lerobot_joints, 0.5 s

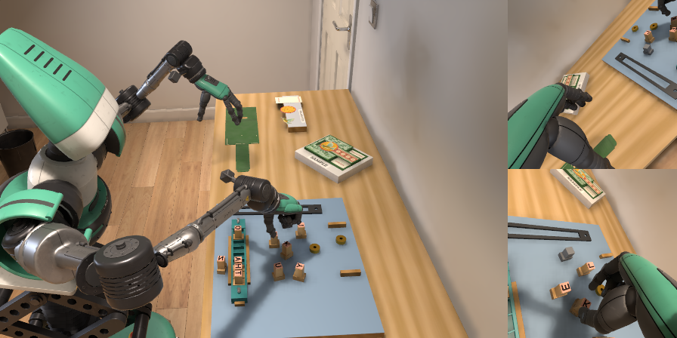R joints 125 40 -108 98 96 -47 15, 585 -49 109, 0 2 -100, 72 69 1, 16, tips 15 25 125, 15 69 125, 7 44 74, -10 40 66, -21 39 59. L joints 41 74 13 126 86 -97 22, 434 316 231, 1 0 -100, -97 25 0, 96, tips 15 12 123, 21 -106 124, 4 -106 125, -13 -107 122, -28 -104 102. Torso joints 151. Base. Camera 511 -934 899, 2 83 -56, 100 -4 -3
{"right_j1.pos": 124.8, "right_j2.pos": 40.0, "right_j3.pos": -108.1, "right_j4.pos": 98.5, "right_j5.pos": 96.1, "right_j6.pos": -46.5, "right_j7.pos": 15.4, "right_grip.pos": 16, "right_thumb_x.pos": 15.1, "right_thumb_y.pos": 25.4, "right_thumb_z.pos": 124.5, "right_index_x.pos": 14.8, "right_index_y.pos": 68.8, "right_index_z.pos": 125.2, "right_middle_x.pos": 6.6, "right_middle_y.pos": 43.7, "right_middle_z.pos": 73.8, "right_ring_x.pos": -9.7, "right_ring_y.pos": 40.4, "right_ring_z.pos": 65.6, "right_little_x.pos": -21.1, "right_little_y.pos": 38.9, "right_little_z.pos": 59.4, "left_j1.pos": 41.3, "left_j2.pos": 74.4, "left_j3.pos": 12.8, "left_j4.pos": 126.4, "left_j5.pos": 86.5, "left_j6.pos": -96.7, "left_j7.pos": 21.5, "left_grip.pos": 100, "left_thumb_x.pos": 15.1, "left_thumb_y.pos": 12.0, "left_thumb_z.pos": 123.1, "left_index_x.pos": 21.1, "left_index_y.pos": -105.7, "left_index_z.pos": 124.2, "left_middle_x.pos": 4.0, "left_middle_y.pos": -106.2, "left_middle_z.pos": 125.3, "left_ring_x.pos": -12.5, "left_ring_y.pos": -106.9, "left_ring_z.pos": 121.5, "left_little_x.pos": -28.1, "left_little_y.pos": -104.4, "left_little_z.pos": 102.2, "t1.pos": 151.1, "forward.pos": 0.0, "left.pos": 0.0, "turn_left.pos": 0.0}

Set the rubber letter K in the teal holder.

{"right_j1.pos": 124.2, "right_j2.pos": 38.3, "right_j3.pos": -111.2, "right_j4.pos": 96.8, "right_j5.pos": 89.7, "right_j6.pos": -44.9, "right_j7.pos": 25.2, "right_grip.pos": 17, "right_thumb_x.pos": 15.2, "right_thumb_y.pos": 25.2, "right_thumb_z.pos": 124.5, "right_index_x.pos": 14.7, "right_index_y.pos": 68.4, "right_index_z.pos": 125.2, "right_middle_x.pos": 6.5, "right_middle_y.pos": 43.3, "right_middle_z.pos": 73.2, "right_ring_x.pos": -9.7, "right_ring_y.pos": 40.4, "right_ring_z.pos": 65.5, "right_little_x.pos": -21.6, "right_little_y.pos": 38.9, "right_little_z.pos": 59.4, "left_j1.pos": 41.0, "left_j2.pos": 74.3, "left_j3.pos": 12.9, "left_j4.pos": 126.5, "left_j5.pos": 86.3, "left_j6.pos": -96.8, "left_j7.pos": 21.5, "left_grip.pos": 100, "left_thumb_x.pos": 15.1, "left_thumb_y.pos": 12.0, "left_thumb_z.pos": 123.1, "left_index_x.pos": 21.1, "left_index_y.pos": -105.7, "left_index_z.pos": 124.2, "left_middle_x.pos": 4.0, "left_middle_y.pos": -106.2, "left_middle_z.pos": 125.3, "left_ring_x.pos": -12.5, "left_ring_y.pos": -106.9, "left_ring_z.pos": 121.5, "left_little_x.pos": -28.1, "left_little_y.pos": -104.4, "left_little_z.pos": 102.2, "t1.pos": 151.8, "forward.pos": 0.1, "left.pos": 0.0, "turn_left.pos": 0.0}
